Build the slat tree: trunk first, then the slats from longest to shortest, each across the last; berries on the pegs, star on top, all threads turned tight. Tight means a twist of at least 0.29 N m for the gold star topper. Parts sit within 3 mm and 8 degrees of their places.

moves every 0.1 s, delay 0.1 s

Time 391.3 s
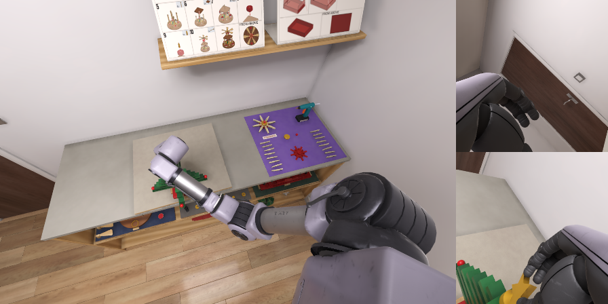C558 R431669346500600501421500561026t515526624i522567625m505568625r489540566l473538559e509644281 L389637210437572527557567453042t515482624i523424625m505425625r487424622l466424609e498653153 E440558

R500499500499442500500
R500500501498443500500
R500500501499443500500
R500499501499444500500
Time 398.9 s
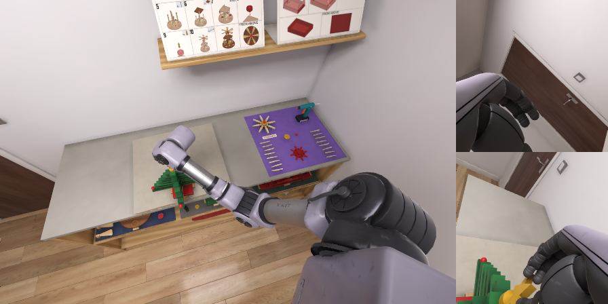C558 R431669346501600501402500522026t515526625i522567626m505567625r489540566l473538559e513644290 L389637210437572527557567453042t515482624i523424625m505425625r487424622l466424609e498653153 E440558

R500500500499442500500
R500499500498443500500
R500499501498442500500
R500499501499449500500
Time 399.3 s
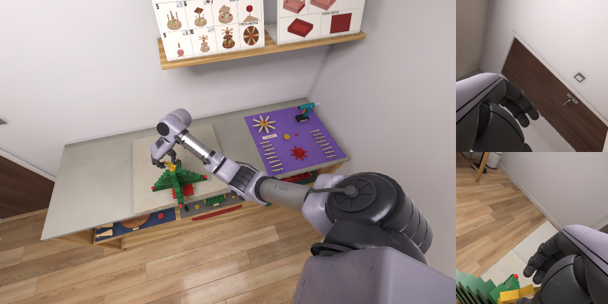C558 R431669346500600501418501443026t515526625i522567626m505567625r489540566l473538559e509634308 L389637210437572527557568453042t515482624i523424625m505425625r487424622l466424609e498653153 E440558

R500499500499458500500
R501504499499474499500
R501513500
R501515500500497500500
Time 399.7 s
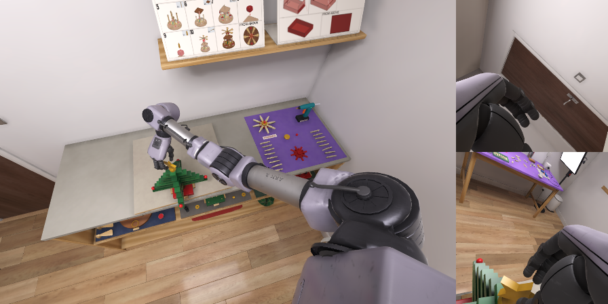C558 R431670346500600500458500409026t515526625i522567626m505567625r489540566l473538559e496619314 L389637210436572527557568453042t515482624i523424625m505425625r487424622l466424609e499653153 E440558

R500508500
R499501500
hold
Rt500505500i500495500m500496500
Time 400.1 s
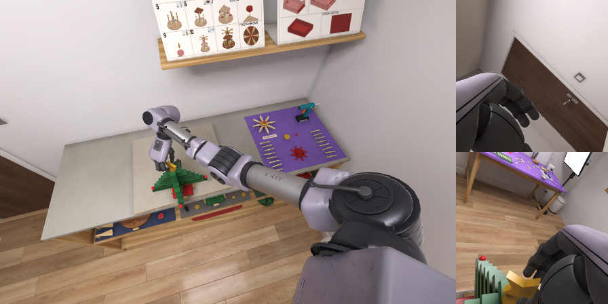C558 R431673346500600500459500409026t515526625i522567626m505567625r489540566l473538559e494617314 L389637210437572527557568453042t515482624i523424625m505425625r487424622l466424609e499653153 E440558

Rt500506500i499494500m500495500
Rt500506500i499493500m500494500
Rt500505500i499493500m500494500
Rt500505500i499493500m500494500
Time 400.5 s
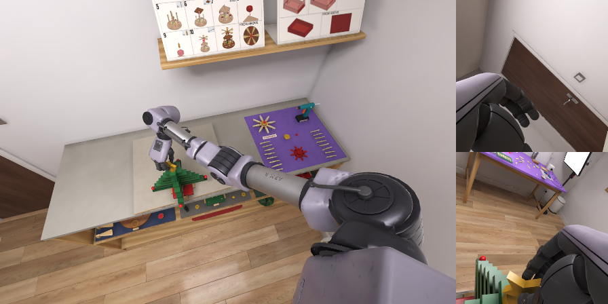C558 R431673346500600500458500409014t515532625i522561626m505561626r489540566l473538559e495618314 L389637210437572527557568453042t515482624i523424625m505425625r487424622l466424609e498653153 E440558

Rt500501500i499493500m500494500
Ri499493499m500494499
Rt501503499i500496499m500499499
Rt502520493i499490496m500493496r500500499l500500499
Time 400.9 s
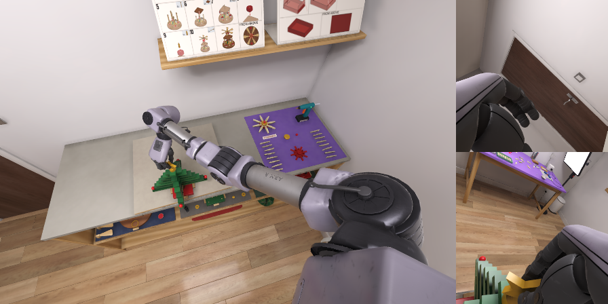C558 R431673345500600500458500409008t514532625i521554626m505555626r489540566l473538559e495618314 L389637210437572527557567453042t515482624i523424625m505425625r487424622l466424609e498653153 E440558

Rt504535484i499483492m500487492r500500497l500500497
Rt506544476i498477488m500481489
Rt507542477r500500497l500500498
Rr500500497l500500498
Rl500500498
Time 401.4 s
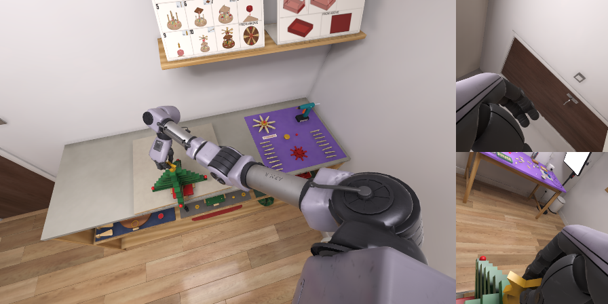C558 R431673346500600500458500409004t514536624i521554626m505555625r489540563l473538556e495618314 L389637210437572527557567453042t515482624i523424625m505425625r487424622l466424609e498653153 E440558

Rr500500497l500500498
hold
Rr500501497l500501498
hold
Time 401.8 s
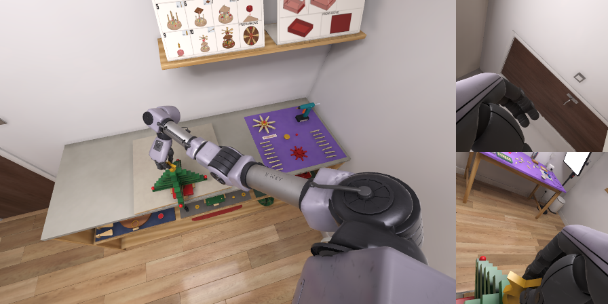C558 R431673346500600500458500409004t514536624i521554626m505555625r489540559l473538554e495618314 L389637210437572527557567453042t515482624i523424625m505425625r487424622l466424609e498653153 E440558

hold
R499499500i498476488r500501499l500501498
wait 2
R499499500500509500500r500501499l500501500
R499500500500517500500
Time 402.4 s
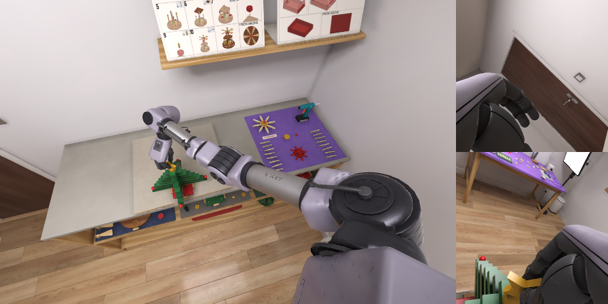C558 R431673346500600500458500409004t514536624i521554626m505555625r488542556l472539551e494617314 L389637210437572527557567453042t515482624i523424625m505425625r487424622l466424609e498653153 E440558

R501500501500520500500
R500500501500520500500
R500500501500521500500
R500500500500521500500t512542476i498479489m500479487
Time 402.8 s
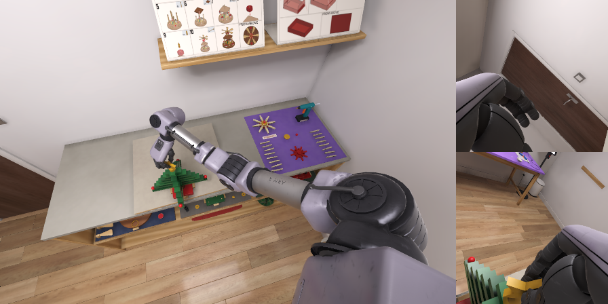C558 R431673346500600500436500423004t511536624i521552625m505557625r488543556l472540551e502626312 L389637210437572527557567453042t515482624i523424625m505425625r487424622l466424609e498653153 E440558

R500500500500520500500
R499500501500520500500
R499499501500521500500
R500500500500520500500
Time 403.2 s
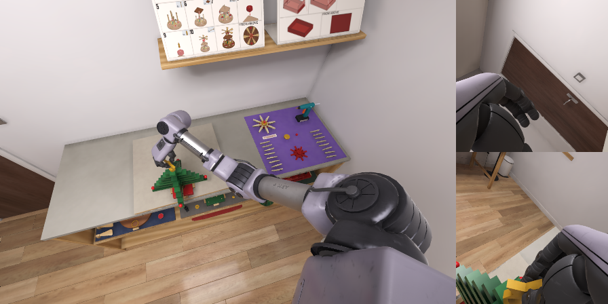C558 R431673346500600500416500445004t511536624i521552625m505557625r488543556l472540551e508633309 L389637210437572527557567453042t515482624i523424625m505425625r487424622l466424609e498653153 E440558

R500500500501520500500
R500500500501521500500t514542476i498481490m500478487
R500500500500521500500
R500499501500520500500
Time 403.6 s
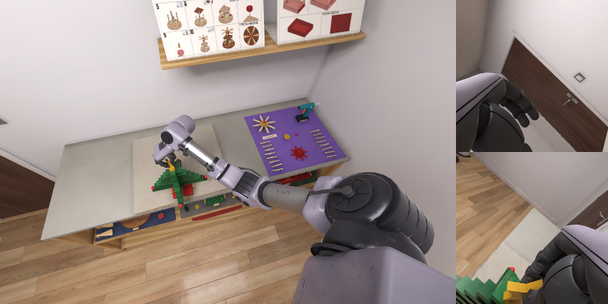C558 R431673346500600500404500472004t510536624i521551625m505558625r488543556l472540551e513639303 L389637210437572527557567453042t515482624i523424625m505425625r487424622l466424609e498653153 E440558

R500499501500521500500t515542476m500477487
R500500500500521500500
R500500500500521500500
R500499500500520499500
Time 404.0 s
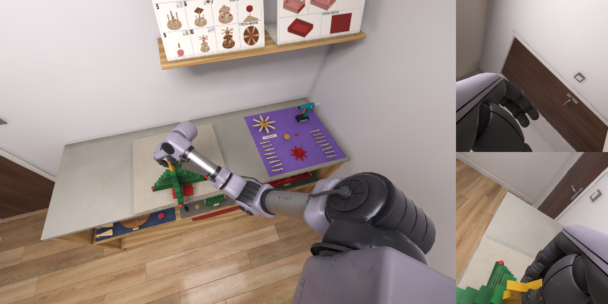C558 R431673346499600500400499501004t511536624i521552625m505557625r488543556l472540551e515643297 L389637210437572527557567453042t515482624i523424625m505425625r487424622l466424609e498653153 E440558

R500499500500521499500t516542475
R500500500500521500500
R500500500501521500500
R500500500501521500500
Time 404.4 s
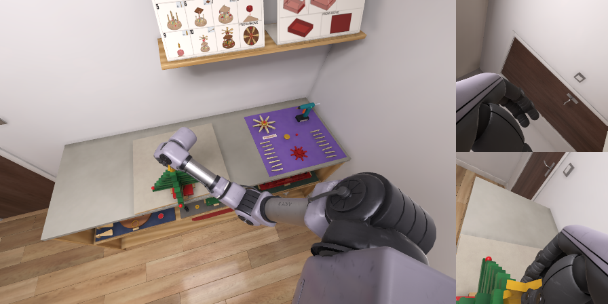C558 R431673346499600500405500530004t512536624i521552625m505558625r488543556l472540551e514645291 L389637210437572527557567453042t515482624i523424625m505425625r487424622l466424609e498653153 E440558

R500499499500521499500
R500499499500520499500
R500500500500520500500
R500500500500521500500
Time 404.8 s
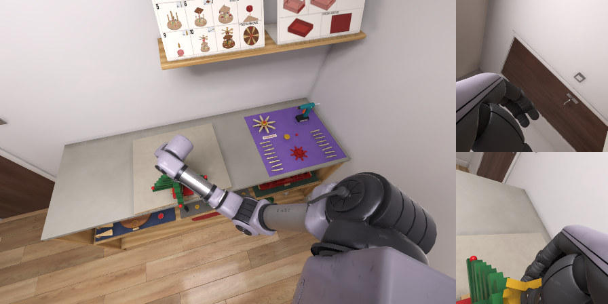C558 R431673346500600500417500556004t512536624i521552625m505557625r488543556l472540551e512645284 L389637210437572527557568453042t515482624i523424625m505425625r487424622l466424609e498653153 E440558

R500500499500521500500
R500499499500521500500
R500500499500521499500
R500500499500521499500
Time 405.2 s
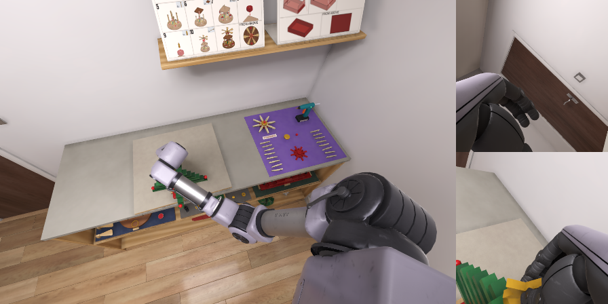C558 R431673346499600501437499578004t513536624i521553625m505557625r488543556l472540551e509645279 L389637210437572527557568453042t515482624i523424625m505425625r487424622l466424609e499653153 E440558

R500500499499515500500
R500500499499510500500t516542475m500477486
R499500500500508499500
R499500499500508499500
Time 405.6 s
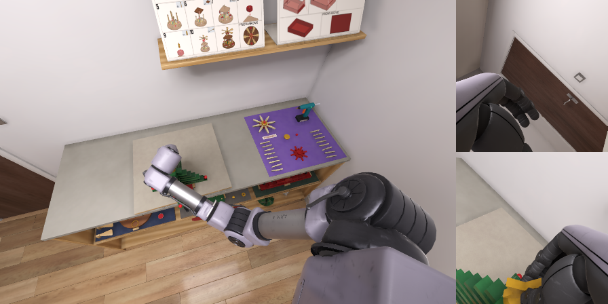C558 R431673346499600500456499590004t513536624i521553625m505557625r488543556l472540551e506643277 L389637210437572527557568453042t515482624i523424625m505425625r487424622l466424609e499653153 E440558

R499499499500508500500
R500500499499508500500
R500500499499513500500
R499500499500518500500
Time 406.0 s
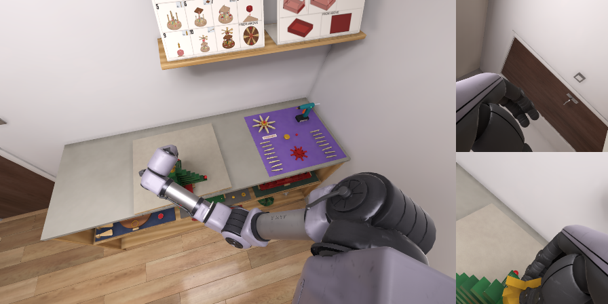C558 R431673346500600501466499594004t514536624i521553625m505557625r488543556l472540551e504642276 L389637210437572527557567453042t515482624i523424625m505425625r487424622l466424609e498653153 E440558

R499500499500521500500
R499500499499520500500
R500500499499516500500
R500500499500510500500
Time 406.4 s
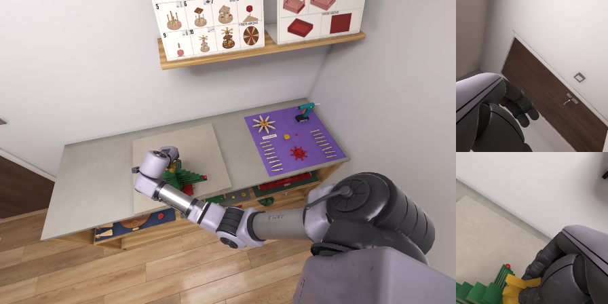C558 R431673346499600500491499600004t515536624i521554626m505556625r488543556l472540551e500639276 L389637210437572527557568453042t515482624i523424625m505425625r487424622l466424609e498653153 E440558

R500500499500508499500
R499500499499508499500
R499500500499508500500
R499500499500507500500
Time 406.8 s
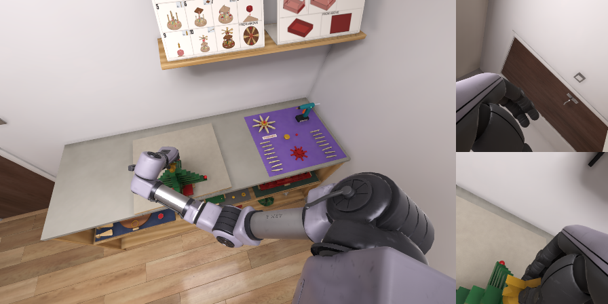C558 R431673346500600501504499600004t515536624i521553626m505557625r488543556l472540551e497638276 L389637210437572527557568453042t515482624i523424625m505425625r487424622l466424609e498653153 E440558

R500500499500507500500
R500500499499508500500
R500500500499508500500
R500500500500508500500
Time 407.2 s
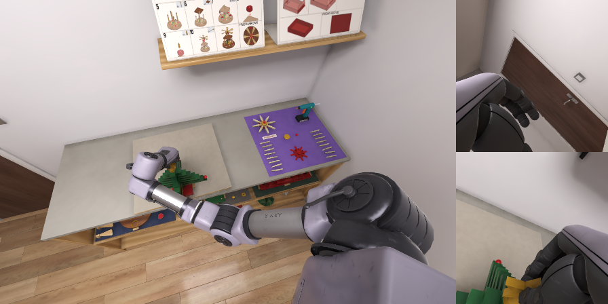C558 R431673346499600501513499599005t515536624i521553625m505557625r488543556l472540551e496637277 L389637210437572527557567453042t515482624i523424625m505425625r487424622l466424609e498653153 E440558

R500500499500508500500
R500500499499508500500
R500500499499508500500
R500500499500508500500
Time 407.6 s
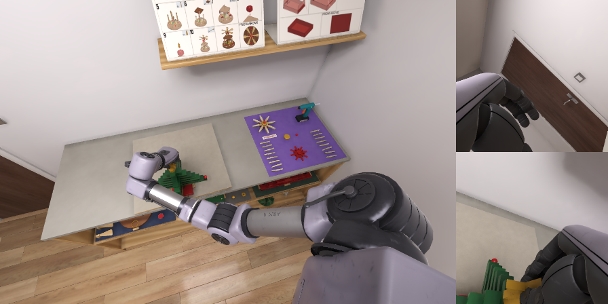C558 R431673346499600501522499597005t513536624i521553625m505559625r488543556l472540551e494635278 L389637210437572527557568453042t515482624i523424625m505425625r487424622l466424609e498653153 E440558

R499500499500509500500
R500500499499509500500
R500500499499508500500m500474485
R500500499499508500500
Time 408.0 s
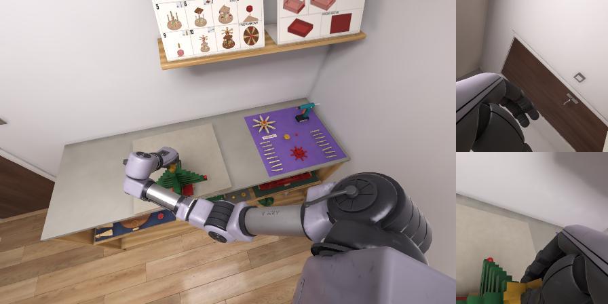C558 R431673346500600501532499595005t512536624i521552625m505560626r488543556l472540551e492633279 L389637210437572527557568453042t515482624i523424625m505425625r487424622l466424609e498653153 E440558

R500500499500499500500
Ri499482491m500475486
Rm500473485
hold
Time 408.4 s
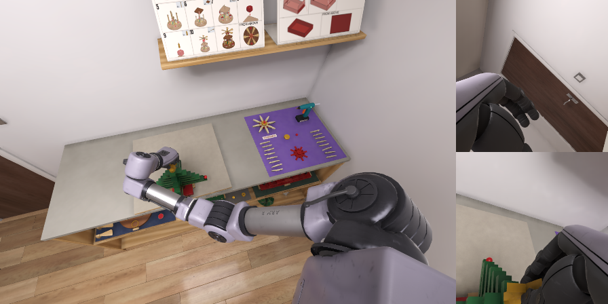C558 R431673346500600501532499595005t512536624i521552625m505559626r488543556l472540551e492633279 L389637210437572527557567453042t515482624i523424625m505425625r487424622l466424609e498653153 E440558

hold
R500500499499503500500
R500500499498507500500t518543475
R500500499499513500500
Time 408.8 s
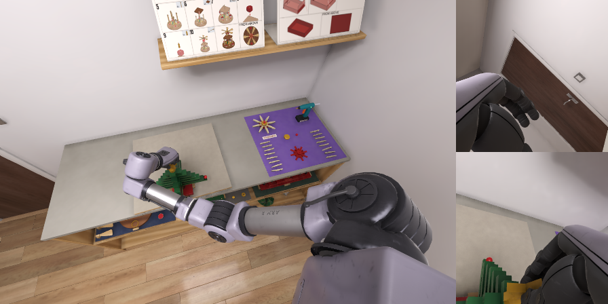C558 R431673346500600501532499595005t512536624i521552625m505559626r488543556l472540551e492633279 L389637210437572527557568453042t515482624i523424625m505425625r487424622l466424609e498653153 E440558

R500501498499518500500
R500500499500496500500t519544474m500474485
Ri499484492
Rm500473483
